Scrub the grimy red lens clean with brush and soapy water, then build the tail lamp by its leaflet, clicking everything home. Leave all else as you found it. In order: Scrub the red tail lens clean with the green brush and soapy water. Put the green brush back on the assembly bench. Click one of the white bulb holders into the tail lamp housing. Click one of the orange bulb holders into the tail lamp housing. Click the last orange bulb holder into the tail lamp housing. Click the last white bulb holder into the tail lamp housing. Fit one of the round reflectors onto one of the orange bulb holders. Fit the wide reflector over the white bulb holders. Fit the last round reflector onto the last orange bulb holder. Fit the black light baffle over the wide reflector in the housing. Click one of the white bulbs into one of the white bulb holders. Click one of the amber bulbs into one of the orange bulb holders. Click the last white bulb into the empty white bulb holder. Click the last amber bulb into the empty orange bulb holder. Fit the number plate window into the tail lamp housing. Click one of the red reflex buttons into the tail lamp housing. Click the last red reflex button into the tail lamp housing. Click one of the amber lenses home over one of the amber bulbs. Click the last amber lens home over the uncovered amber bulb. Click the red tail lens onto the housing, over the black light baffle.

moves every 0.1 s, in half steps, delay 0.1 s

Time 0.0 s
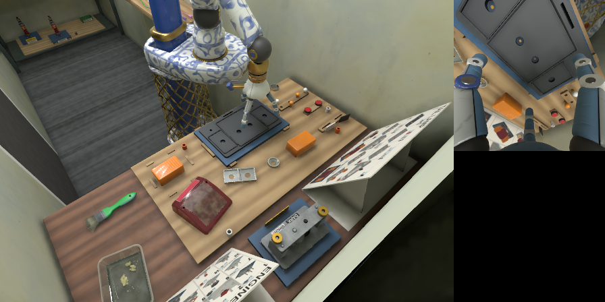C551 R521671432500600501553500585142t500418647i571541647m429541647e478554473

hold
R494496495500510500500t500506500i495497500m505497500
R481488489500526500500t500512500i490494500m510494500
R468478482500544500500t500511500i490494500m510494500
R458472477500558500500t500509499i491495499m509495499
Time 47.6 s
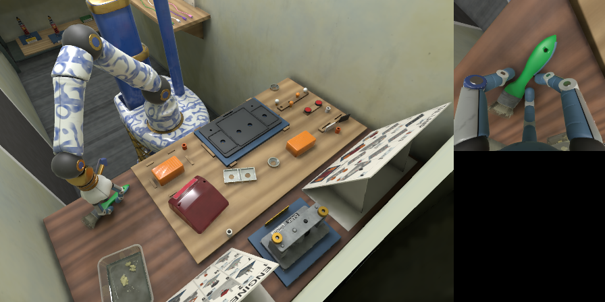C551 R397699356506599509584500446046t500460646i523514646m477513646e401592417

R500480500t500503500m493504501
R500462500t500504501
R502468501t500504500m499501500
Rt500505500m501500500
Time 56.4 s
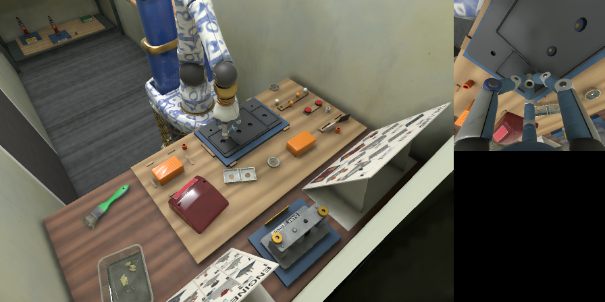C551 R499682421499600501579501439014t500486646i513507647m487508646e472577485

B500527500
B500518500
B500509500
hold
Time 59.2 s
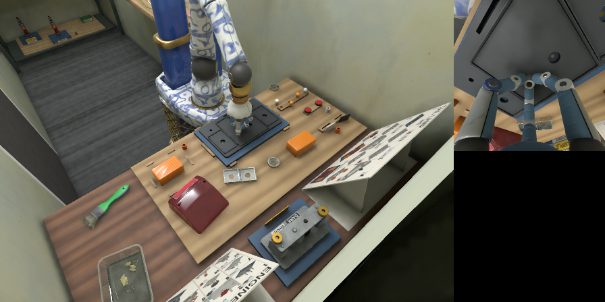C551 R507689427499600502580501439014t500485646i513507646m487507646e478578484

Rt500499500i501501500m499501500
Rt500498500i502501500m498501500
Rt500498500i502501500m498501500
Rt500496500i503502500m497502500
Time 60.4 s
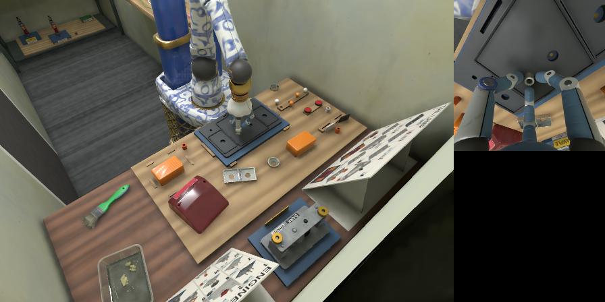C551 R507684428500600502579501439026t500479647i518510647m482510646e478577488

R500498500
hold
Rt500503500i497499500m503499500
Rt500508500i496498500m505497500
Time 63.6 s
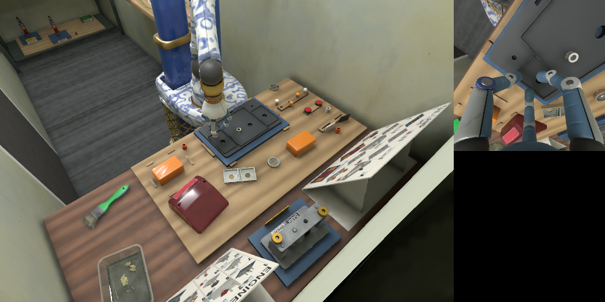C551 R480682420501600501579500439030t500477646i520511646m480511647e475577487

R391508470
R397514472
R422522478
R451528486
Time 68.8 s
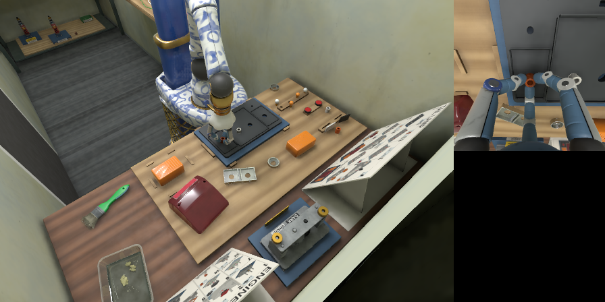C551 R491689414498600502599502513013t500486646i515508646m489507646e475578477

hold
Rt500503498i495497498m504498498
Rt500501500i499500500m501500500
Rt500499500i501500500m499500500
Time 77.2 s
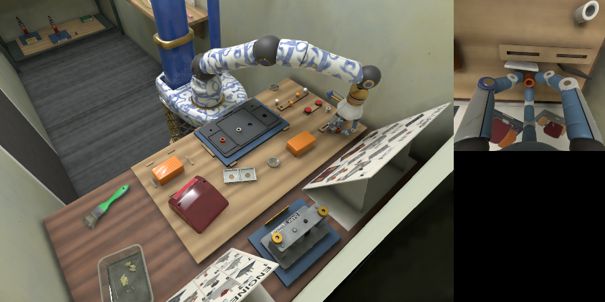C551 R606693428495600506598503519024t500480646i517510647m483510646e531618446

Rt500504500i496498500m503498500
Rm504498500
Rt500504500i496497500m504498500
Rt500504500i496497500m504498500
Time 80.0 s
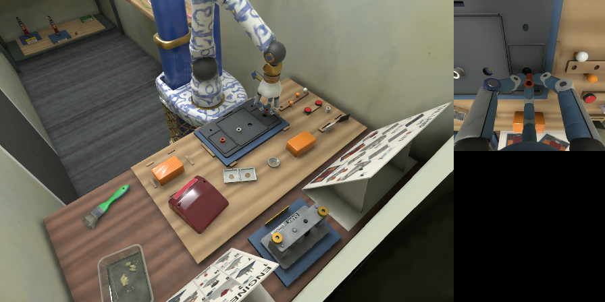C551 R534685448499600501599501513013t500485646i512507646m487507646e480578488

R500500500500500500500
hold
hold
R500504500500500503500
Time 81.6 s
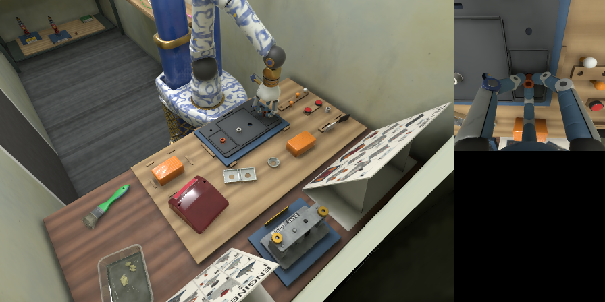C551 R534688448496600501599503513013t500484646i513506646m488506645e482578483

Rt500498500i501501500m499501500
Rt500498500i502501500m498501500
Rt500497500i502502500m498501500
Ri502502500m497501500
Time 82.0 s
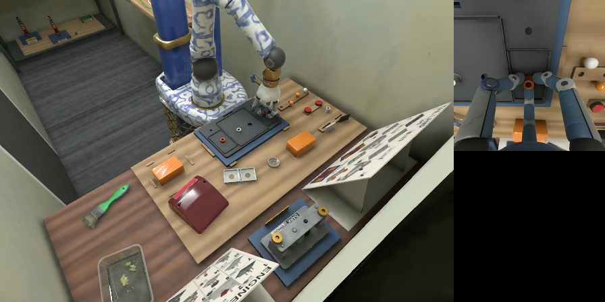C551 R534689448496600501599503513018t500482646i514507646m486508645e482578483

Ri503502500m498501500
Rt500499500m498502501
Ri502501500m498502501
R500490500
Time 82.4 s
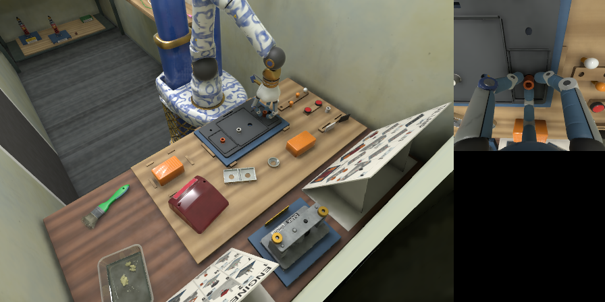C551 R534689448496600501599503513024t500480646i517510646m483509646e482578483

R500470500
R500466500
R500482500
R500496500i500501500
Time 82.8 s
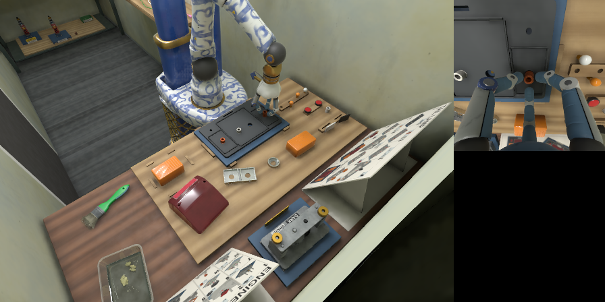C551 R534684448497600501599503513025t500480646i518510646m483510646e481578487

hold
hold
Rt500505500i496498500m504498500
Ri492495500
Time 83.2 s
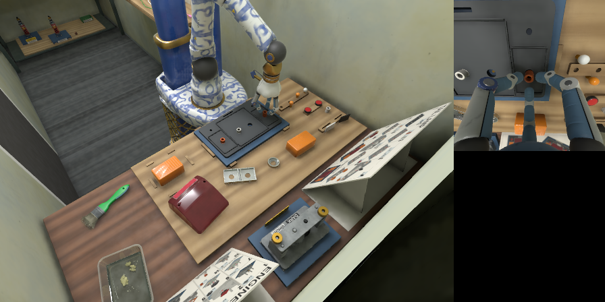C551 R534684448496600501599503513024t500480646i517510646m483510646e481578487

Rt500505500
Rt500505500i496497500m504498500
Rt500505500i497498500m504498500
Rm504498500
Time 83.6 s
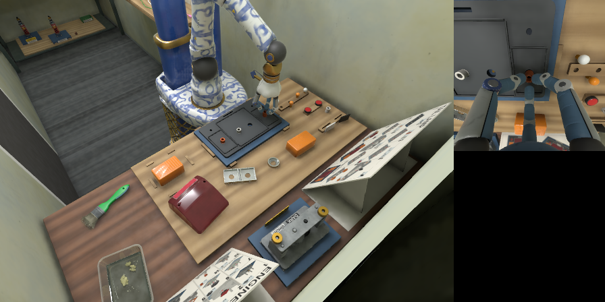C551 R534684448496600501599503513012t500486647i511506646m487508646e481578487

Rt500503499i495497498m504498498
Rt500508496i489493494m510494494
R500504500500500497500t500500501i501500500m501499500
R498512499499500494500t500498501i503502502
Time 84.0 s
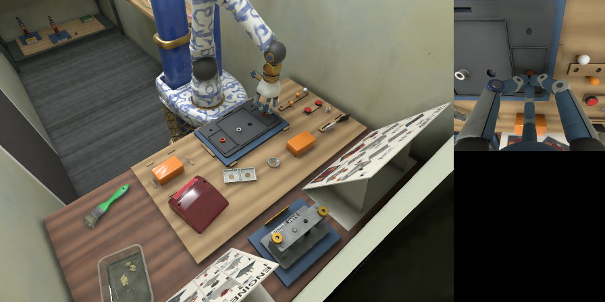C551 R534684448497600501599503513000t500492645i506503645m493504644e481578487

R497518500499500494500
R497522500i503502502m499501501
R498526499t500498501i504502502
R498526499i504502503
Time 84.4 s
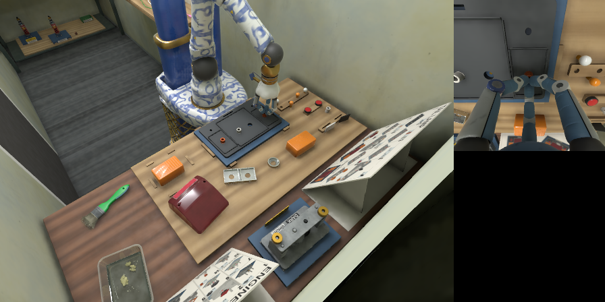C551 R534687448500600501599500513003t500490645i507504644m491505646e481578486

R497524500t500497502i505503504
Rt500498501i505502503m501500500
Rt500502499i499499500m505497497
R500524500t500505497i495496497m510494494
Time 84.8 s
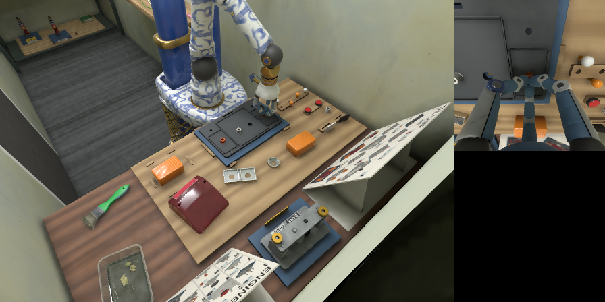C551 R534687448500600501599500513003t500491645i507505644m491505646e481578486

Rt500509496i490493494m514492491
Rt500514493i485491490m520488486
R500510500t500511495i489493493m517489489
R500492500t500501499i500499499m506495496
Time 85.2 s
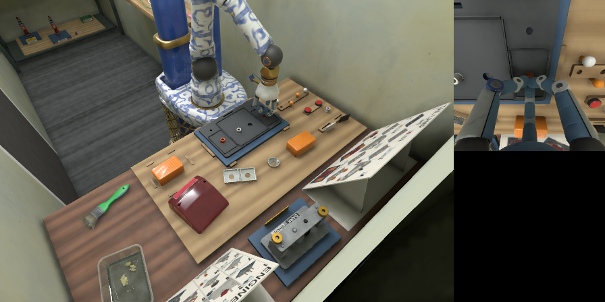C551 R534688448499600501599501513000t500492644i503503642m492506645e481578486

R510478503t500489502i512506504m493503501
R525468506t500485502i516509504m488507501
R554474507m488507502
R585488509t500494501
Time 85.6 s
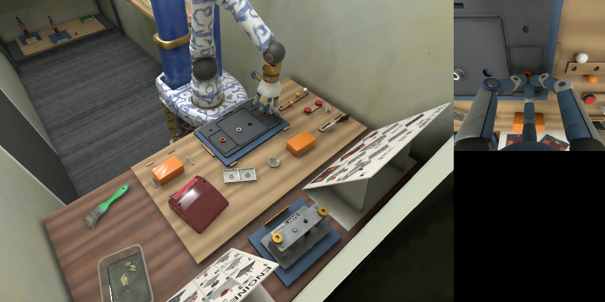C551 R538683449499600501599500513019t500480646i515508646m486508645e481578485

R607496513
R613500515
R614500513
R615500514
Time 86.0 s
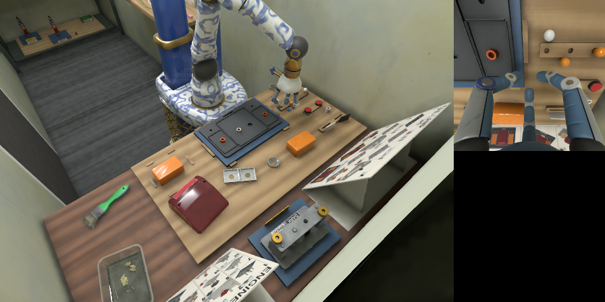C551 R560682452498600501599501513030t500477647i520511646m481511646e493583468

R615502514
R614504516
R614508513
R611510514498498499500
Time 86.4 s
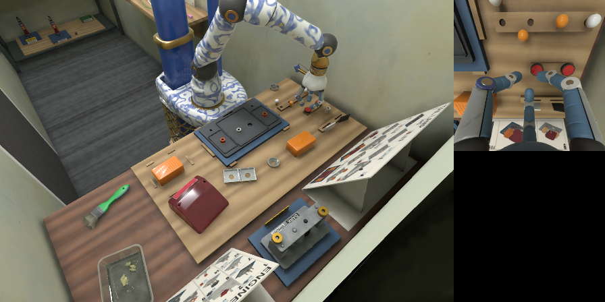C551 R584683455498600501599502514030t500477647i520511646m481511646e511593459

R593518511e578558485
R567526509
R539522504
R516510502
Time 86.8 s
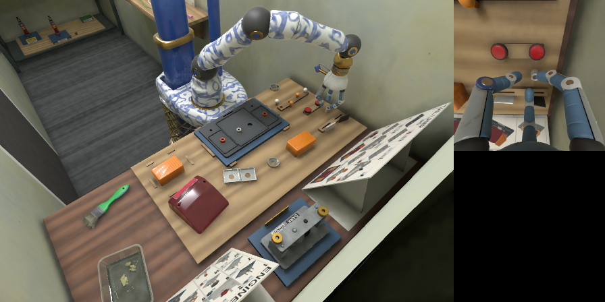C551 R601687457498600501599502514030t500477647i520511646m480511646e525604457

hold
R498500499
hold
R498506499
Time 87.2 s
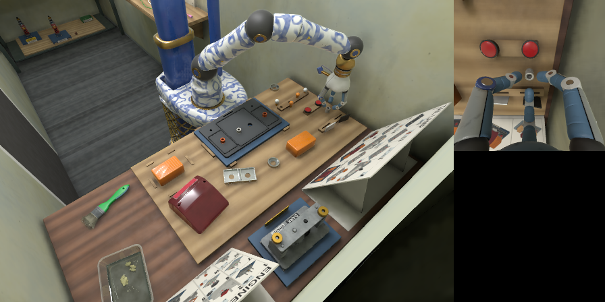C551 R603688457499600500599501514030t500477647i520511646m480511646e525604457

R498518499
R500526497
R500526500501500498500
R499518502
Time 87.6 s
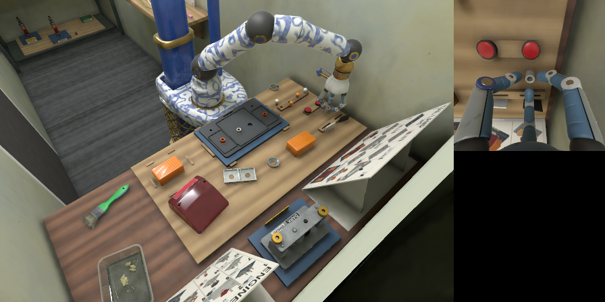C551 R602692457499600500599501514030t500477647i520511646m480511646e525605456

R500508500
hold
hold
hold
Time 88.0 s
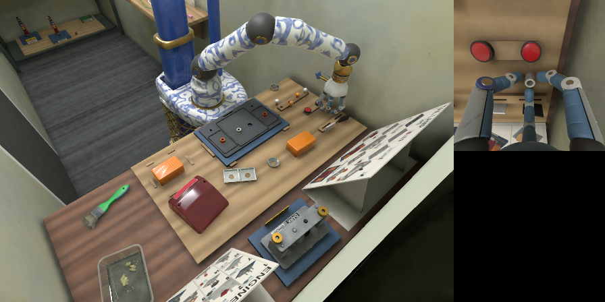C551 R602693457499600501599501514030t500477647i520511646m480511646e526605456

Rt500505500i496498500m504498500
hold
Rt500505500i496498500
Rt500505500i496498500m504498500
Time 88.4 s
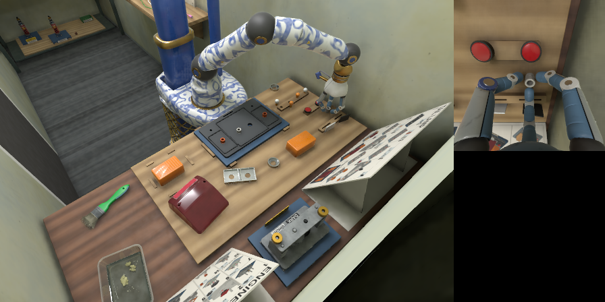C551 R602693457499600501599501514022t500482647i517510646m484509646e526605456

Rt500505500i496498500m504498500
Rt500505500i496498500m504498500
Rt500505500i496497500m504498500
Rt500502499i497498499m503498499
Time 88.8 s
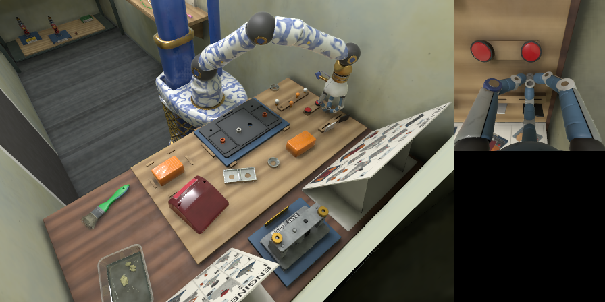C551 R602693457499600501599501514015t500486647i514509647m486508647e526605456

Rt500505497i493495496m507496496
Rt500507496i490494494m510494494
R496488499
R487466498t500507496m509495495
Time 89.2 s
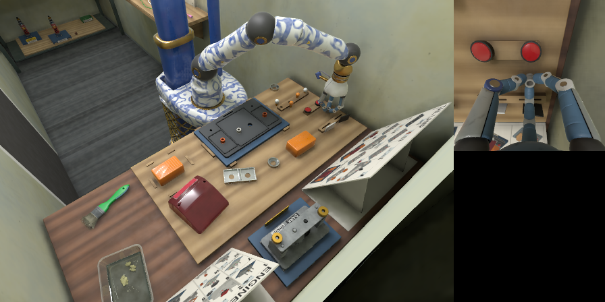C551 R602693457499600501599501514013t500486647i513508647m487507646e525604456

R464454491
R431456482
R407468475
R396480474
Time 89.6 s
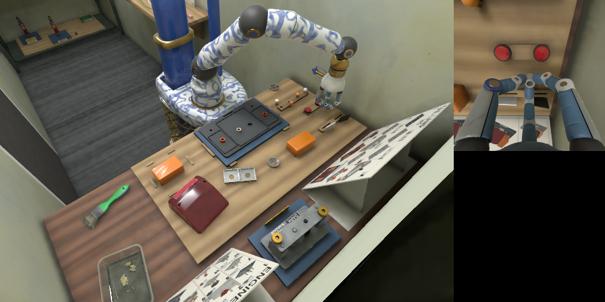C551 R589684454500600500599500514013t500486646i513508646m487507646e513595457

R394490473
R391494473
R391498473
R391498473
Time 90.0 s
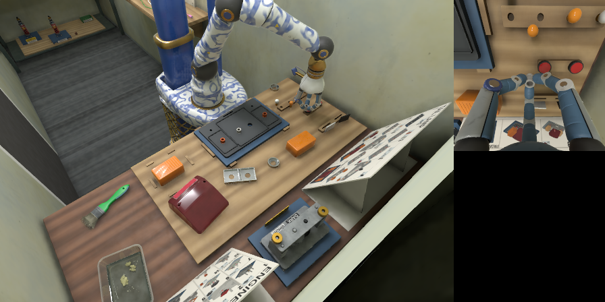C551 R570683449500600501599500514013t500486646i513508646m487507646e495585464

R394498473
R394500473
R391500473
R391500473
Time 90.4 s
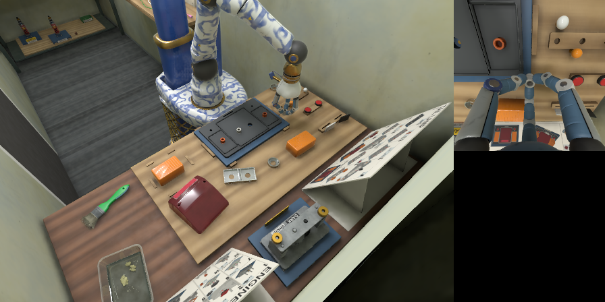C551 R547683443500600501599500514013t500486646i513508646m487507646e483579477

R394502473
R397506472
R410510477
R433514484
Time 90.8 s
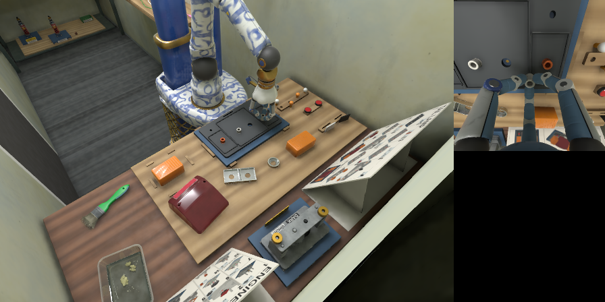C551 R523684437501600501599499514013t500486646i513508646m487507646e479577489

R461512489
R484506495
hold
hold
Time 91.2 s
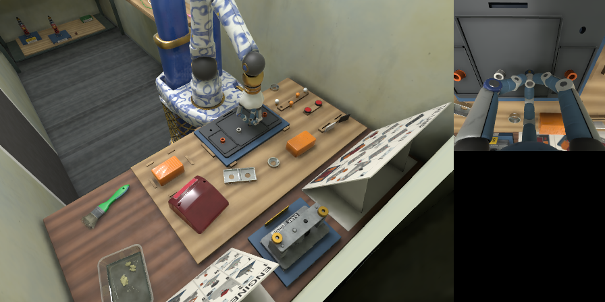C551 R518686436500600501599500514013t500486646i513508646m487507646e479577489

hold
R499504502
R498510503503500500500
R499512502
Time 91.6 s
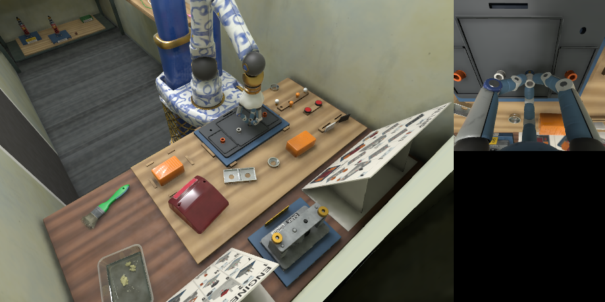C551 R518687436500600502599500514013t500486646i513508646m487507646e479577489

R502512497
R501512498
R500512500
hold
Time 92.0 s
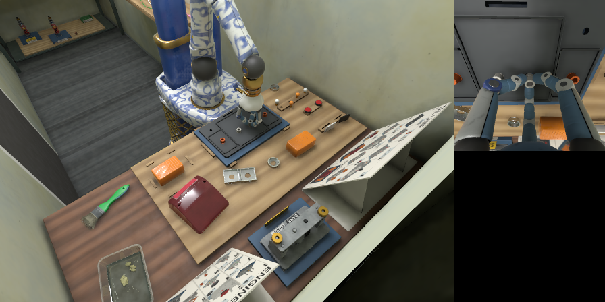C551 R518688436500600502599500514013t500486646i513507646m488507646e479577486

R500506500
hold
hold
Rt500505498i494496496m506497497
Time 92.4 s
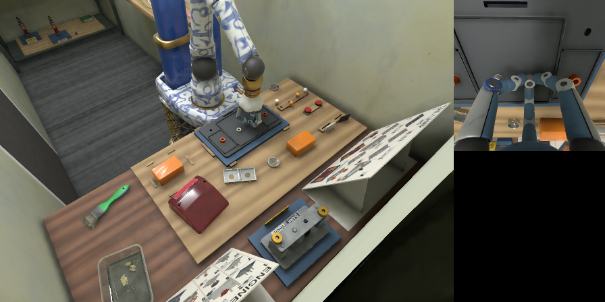C551 R518689436500600502599500514013t500486646i513507646m488507646e479577486

Rt500502499i498498499m502499499
Rt500499500i501500500m499500500
Rt500499500i501501500m499501500
Rt500498500i501501500m498501500
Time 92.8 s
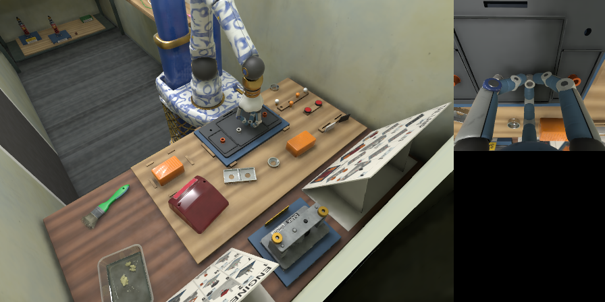C551 R518689436500600502599500514016t500485646i514508646m486508646e479578486

Rt500498500i502501500m498501500
Rt500496500i503502500m497502500
hold
Rt500497500
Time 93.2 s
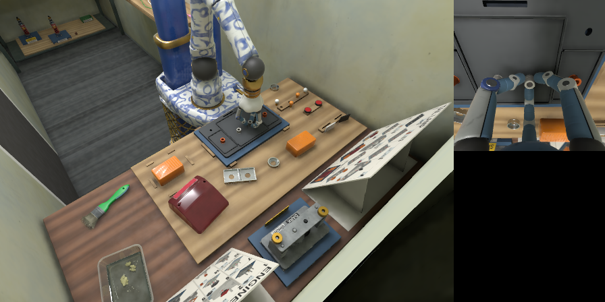C551 R518690436500600502599500514021t500482646i516509646m484509646e479578486

Rm498501500
R498496499
R500478500t500499500
R500462500m499500501
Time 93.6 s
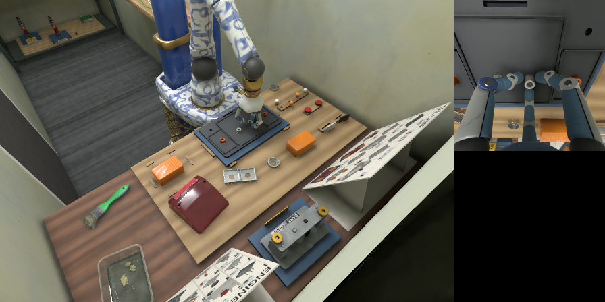C551 R518689436500600502599500514025t500480646i518510646m482510646e479577487

R500472500501500498500
R500490500
hold
hold
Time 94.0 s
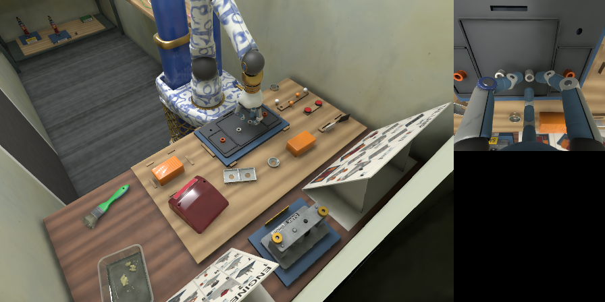C551 R518684436501600503599499514026t500479646i518510646m481510647e478577490

Rt500505501i496498501m505498500
Rt500510501i492495501
Rt500505500i496498500m505498500
Rt500506499i495497499m505497499
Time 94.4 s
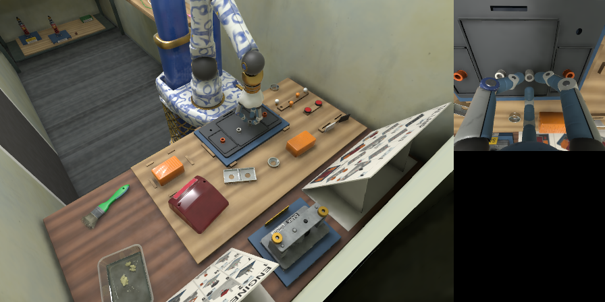C551 R518684436501600503599499514014t500486647i513507647m486508647e479577490

Rt500502499i498499499m503498499
Rt500507497i492495496m507496496
Rt500501500i498499500m501499500
Rt500504498i495497497m505497497
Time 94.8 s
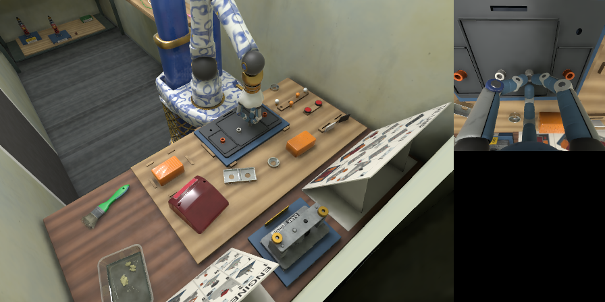C551 R518684436501600503599499514004t500491645i508505645m490506645e479577490

Rt500509495i488493492m513493492
Rt500499501i501501501m499501501
R500504500499500502500t500499501i500500501m499501501
R502512501496500502500
